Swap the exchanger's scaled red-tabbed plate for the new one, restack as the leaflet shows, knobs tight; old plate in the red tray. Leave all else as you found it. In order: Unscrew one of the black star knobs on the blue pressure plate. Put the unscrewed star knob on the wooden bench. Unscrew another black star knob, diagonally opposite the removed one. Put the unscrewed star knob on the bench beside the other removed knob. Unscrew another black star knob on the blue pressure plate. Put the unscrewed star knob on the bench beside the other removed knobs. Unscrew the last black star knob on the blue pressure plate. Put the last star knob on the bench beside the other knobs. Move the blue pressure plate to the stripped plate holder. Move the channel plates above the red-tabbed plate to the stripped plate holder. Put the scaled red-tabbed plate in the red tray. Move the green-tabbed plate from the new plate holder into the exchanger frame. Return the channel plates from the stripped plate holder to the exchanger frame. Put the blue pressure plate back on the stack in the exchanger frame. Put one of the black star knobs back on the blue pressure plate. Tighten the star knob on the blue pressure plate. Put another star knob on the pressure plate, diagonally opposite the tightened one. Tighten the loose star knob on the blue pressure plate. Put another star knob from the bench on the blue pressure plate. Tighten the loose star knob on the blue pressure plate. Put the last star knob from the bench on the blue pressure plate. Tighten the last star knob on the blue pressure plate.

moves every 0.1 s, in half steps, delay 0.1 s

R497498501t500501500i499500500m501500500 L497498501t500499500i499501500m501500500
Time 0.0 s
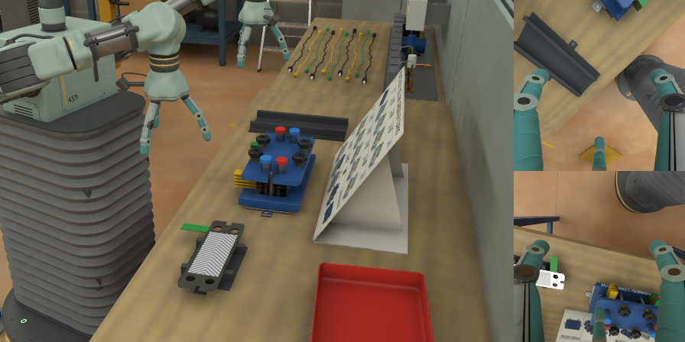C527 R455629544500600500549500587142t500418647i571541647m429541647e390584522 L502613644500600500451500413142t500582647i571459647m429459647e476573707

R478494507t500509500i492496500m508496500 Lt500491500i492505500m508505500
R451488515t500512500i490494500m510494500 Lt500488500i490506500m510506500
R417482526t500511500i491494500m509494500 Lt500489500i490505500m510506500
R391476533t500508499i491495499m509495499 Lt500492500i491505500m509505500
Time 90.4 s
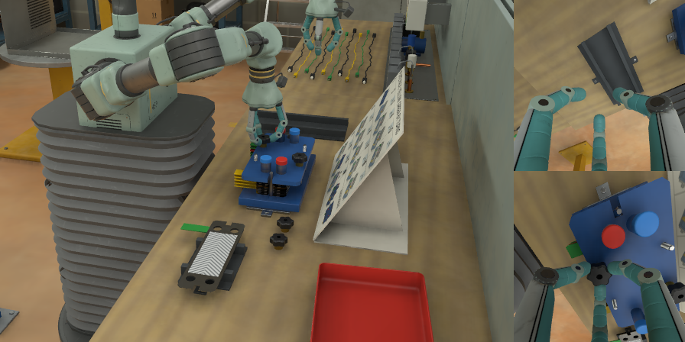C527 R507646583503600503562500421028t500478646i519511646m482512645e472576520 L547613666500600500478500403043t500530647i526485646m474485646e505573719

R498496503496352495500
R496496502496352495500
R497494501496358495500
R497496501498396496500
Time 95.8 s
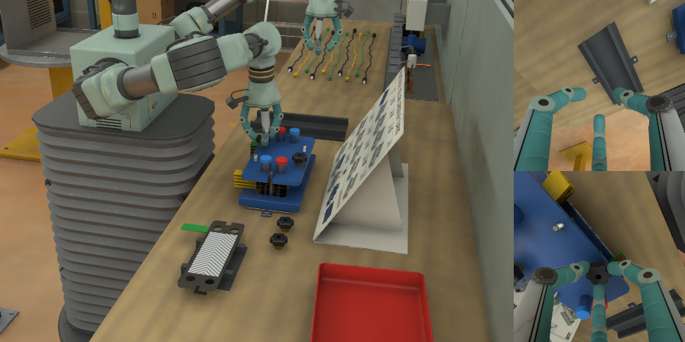C527 R506646583504600504465498594028t500477646i518511646m481511646e473580518 L547613666500600500478500403043t500530647i526485646m474485646e505573719

R499496502494352494500t500527485i470482478m532481477
R499496502493352493500t500530483i467481475m535479473
R499496502493352493500t500527486i470482479m532481478
R499494502493350493500t500530483i467480475m534480474
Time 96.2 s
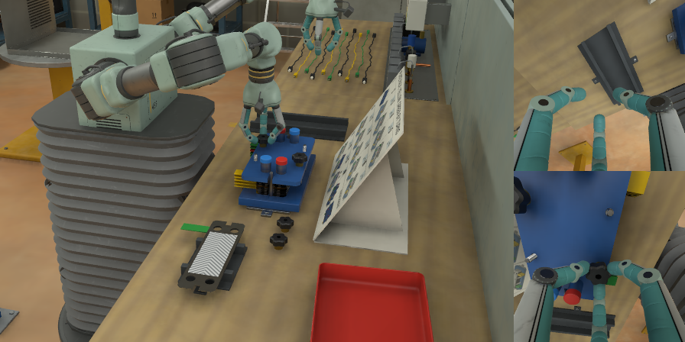C527 R506646583504600504407502537028t500477646i518511646m482511646e473579519 L547613666500600500478500403043t500530647i526485646m474485646e505573719

R499494502494350494500t500533480i464479471m537478470
R499496502496350492500e495488504
R499494502496352492500
R499494502496352492500
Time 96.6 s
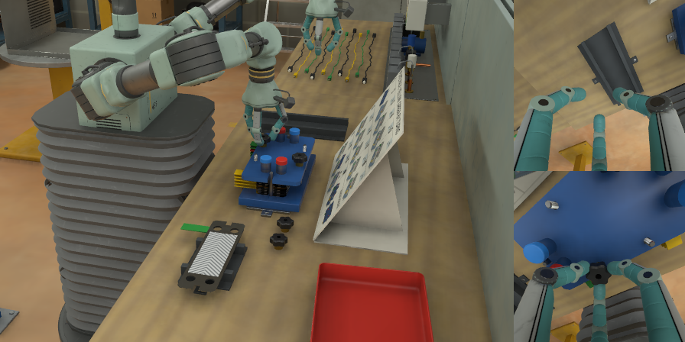C527 R506646583503600504410504456028t500477646i518511646m482511646e472577519 L547613666500600500478500403043t500530647i526485646m474485646e505573719

R499494502496352492500
R499494504496350492500
R499494504496350492500
R498494503496350492500
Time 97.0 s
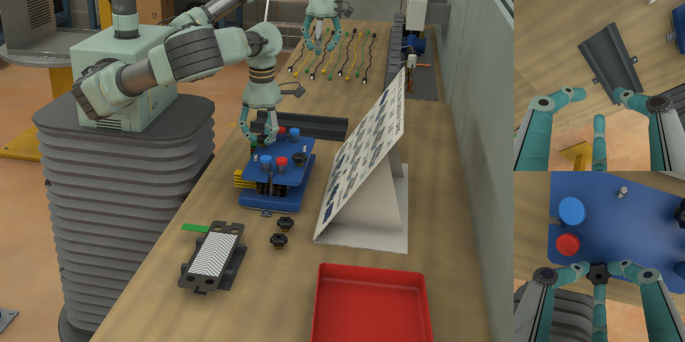C527 R506646583503600504473504404028t500477646i519511646m482511645e472576520 L547613666500600500478500403043t500530647i526485646m474485646e505573719

R498494503496352492500
R498494503496352492500
R497494505496350492500
R497494505496350492500
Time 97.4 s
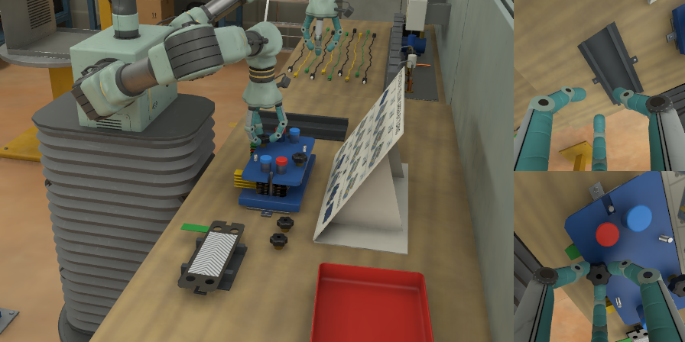C527 R507646583503600503553501415028t500477646i519511646m482511645e472575520 L547613666500600500478500403043t500530647i526485646m474485646e505573719

R497494505497350493500i463478469m536476471e498494503
R498494503496352495500
R496494502496358495500
R496494502496398495500
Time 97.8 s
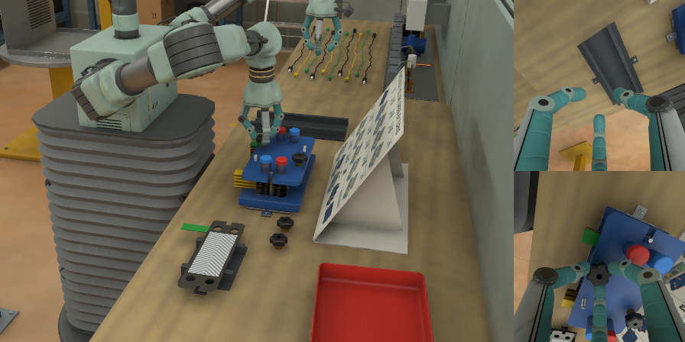C527 R507646583504600503596497473028t500478646i519511646m482511646e471574520 L547613666500600500478500403043t500530647i526485646m474485646e505573719

R496496502499442497500
hold
hold
hold
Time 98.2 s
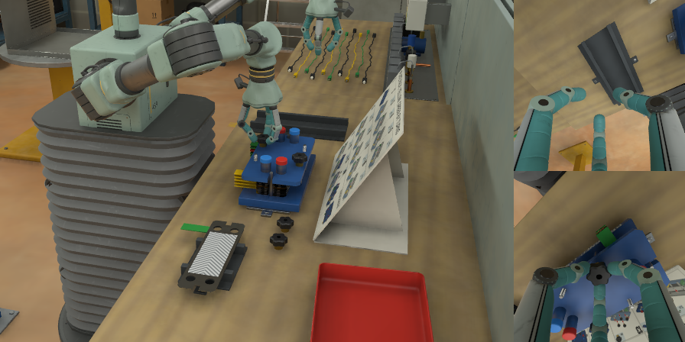C527 R507646583504600503598496518028t500478646i518511646m482511646e471574521 L547613666500600500478500403043t500530647i526485646m474485646e505573719

hold
R496490502t500517492i479487487m520486488
R496486502501506498500t500501500i499500500m501500500
R496480502503524499500t500499500i501501500m499501500
R496476502503550499500t500498500i502501500m498501500
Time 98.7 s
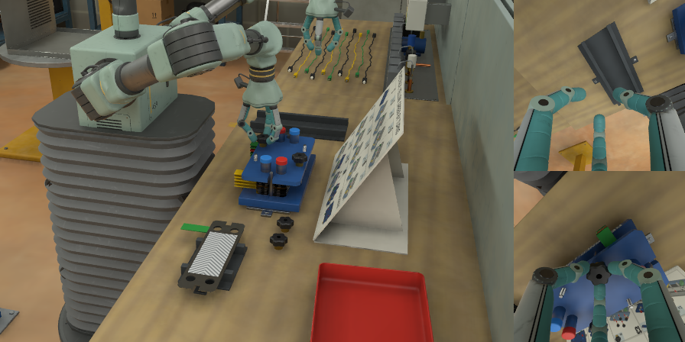C527 R507645583504600504599495515032t500476647i520512647m480513647e471574521 L547613666500600500478500403043t500530647i526485646m474485646e505573719

R497480501505588503500t500497499i503501499m498501499
R497490501506618506500t500495500i505503500m496502500
R498498499506638506500t500496500i505503500
R497500498506646506500e502502501
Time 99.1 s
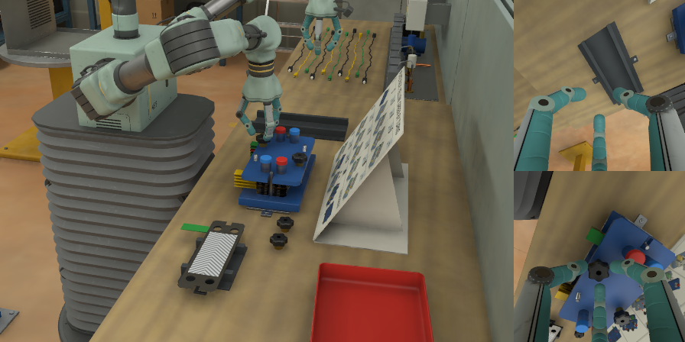C527 R507643584504600504591498459040t500471646i524514646m476514646e471573520 L547613667500600500478500403043t500530647i526485646m474485646e505573719

R497498498506648506500m498501500
R496498499507648504500
R497498501507648504500m499500500
R497498501507648504500
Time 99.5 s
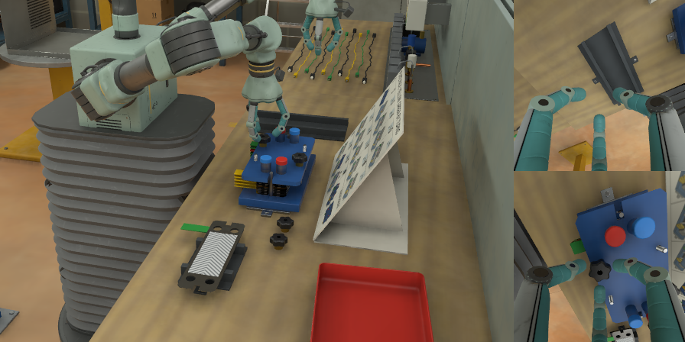C527 R506643584504600504531502405043t500471646i525515646m475515647e470573520 L547613667500600500478500403043t500530647i526485646m474485646e505573719

R498498499506650506500
R498498499506650506500e503502499
R498498499506650506500
R497498501507648504500
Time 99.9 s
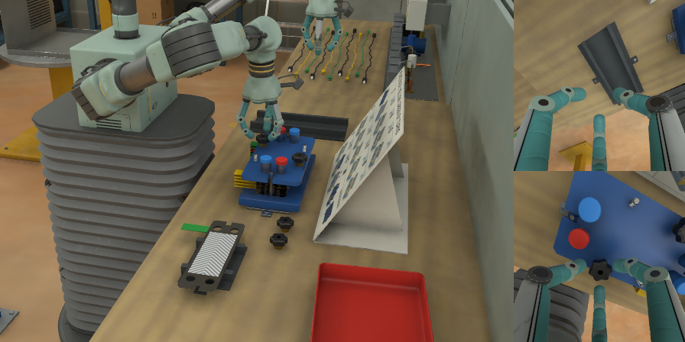C527 R507643583504600504450505414043t500471646i526515646m474515647e471574520 L547613666500600500478500403043t500530647i526485646m474485646e505573719

R497498501507648504500
R497498501507648504500
R497498498506648506500e503504499
R497498498506648506500
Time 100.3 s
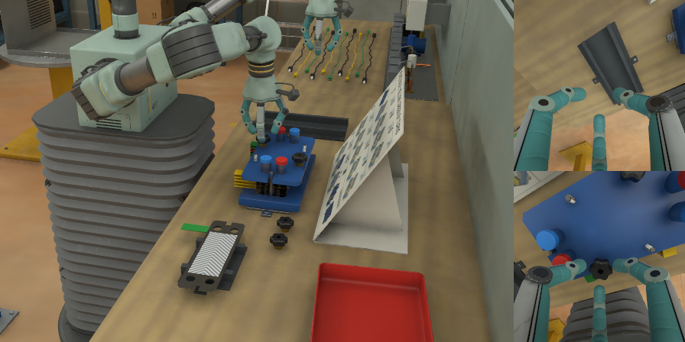C527 R507643584504600504402505479043t500471646i526515646m474515647e471575520 L547613666500600500478500403043t500530647i526485646m474485646e505573719

R498498499506648506500
R497496501507648504500
R497498501507648504500
R497498501507648504500e503506499
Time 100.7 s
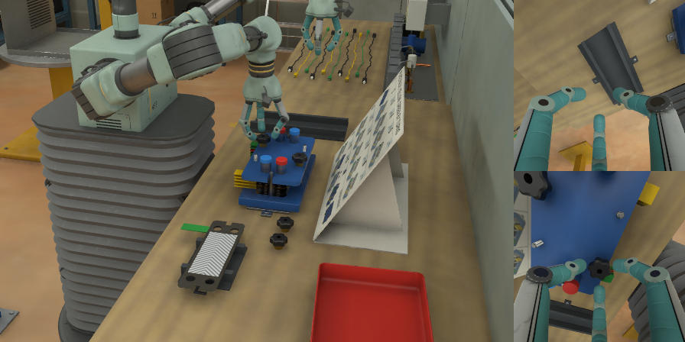C527 R507643584504600504413502550043t500471646i526515646m474515647e471575520 L547613667500600500478500403043t500530647i526485646m474485646e505573719

R497502501507650507500
R498504499507650507500
R498510499507650507500
R498514499506640506500
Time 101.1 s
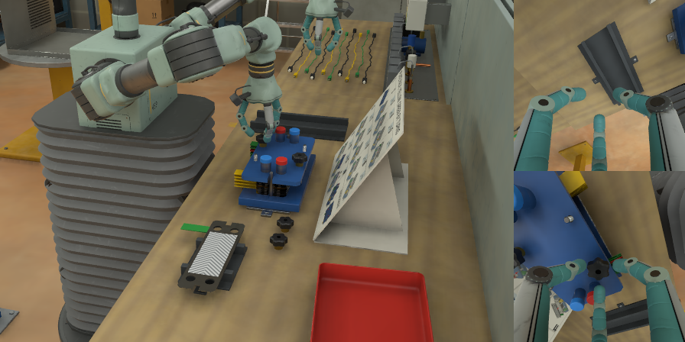C527 R507644584504600504489496599043t500471646i526515646m474515647e472577519 L547613667500600500478500403043t500530647i526485646m474485646e505573719

R497512501505602503500
R497508501502556501500
hold
hold
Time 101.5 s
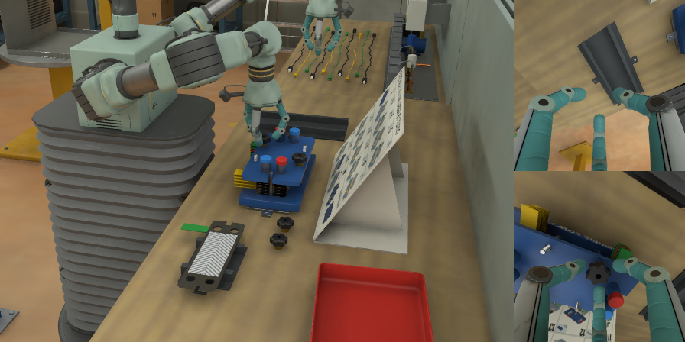C527 R507646584504600504534495594043t500471646i526515646m474515647e473579519 L547613666500600500478500403043t500530647i526485646m474485646e505573719

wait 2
R498496499500500500500t500504500i496497500m504497500
hold
Rm504497500
Rt500504500i496498500m505498500
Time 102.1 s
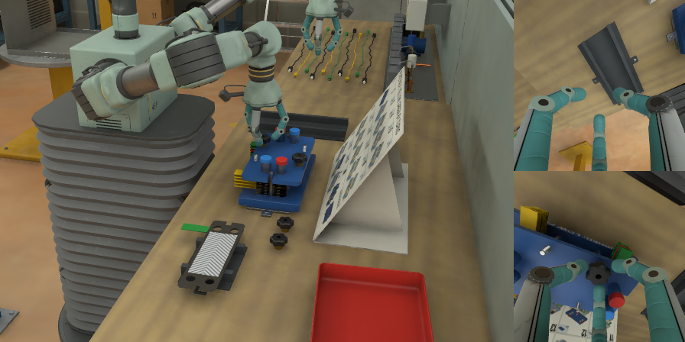C527 R507646584504600504534495594036t500474646i523513646m477513647e473579519 L547613666500600500478500403043t500530647i526485646m474485646e505573719

Ri496498500m505498500
R497498501500496500500t500499500i496498500m505498500
R497498501498476499500t500501500i499499500m502499499
R497498501497450498500t500514495i484491492m517490491
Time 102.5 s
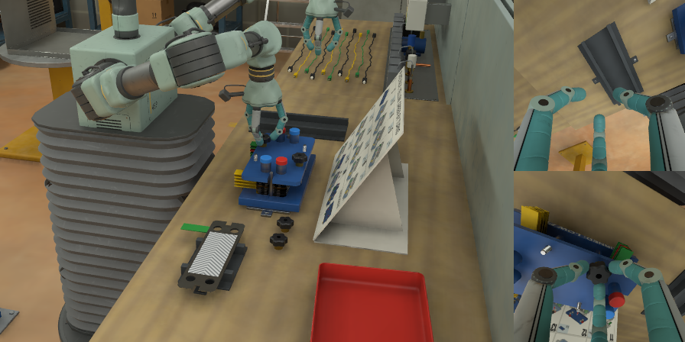C527 R507646584504600504533495594032t500474647i520512647m480512647e473579519 L547613666500600500478500403043t500530647i526485646m474485646e505573719

R496498499495412497500t500526487i471483480m531483479e499490504
R496498499495382497500t500533480i463478469m539478468
R497496501495362497500
R497496501494354494500t500531481i465478471m538479469
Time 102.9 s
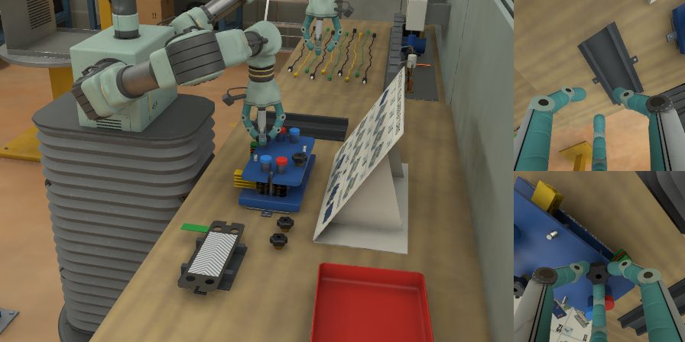C527 R507646583504600503485497599028t500477646i518511645m481510646e473577519 L547613666500600500478500403043t500530647i526485646m474485646e505573719

R497496501494352494500
R497496501494352494500
R497496501494352494500
R499496502494352494500t500526486i470481478m532482477e498490506
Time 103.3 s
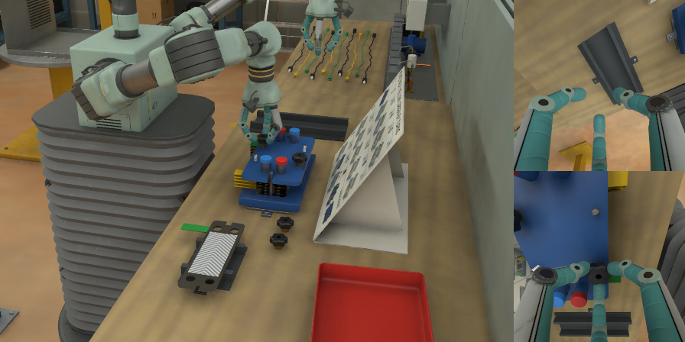C527 R506646583504600503417501556028t500477646i518511645m482510646e472577520 L547613666500600500478500403043t500530647i526485646m474485646e505573719

R499494502494350494500t500524488i472483481m529483480
R499494502494350494500t500527485i468481477m532481476
R499496502494350494500t500530482i465480473m535480472
R499496502496352492500t500532481i464479471m536479470
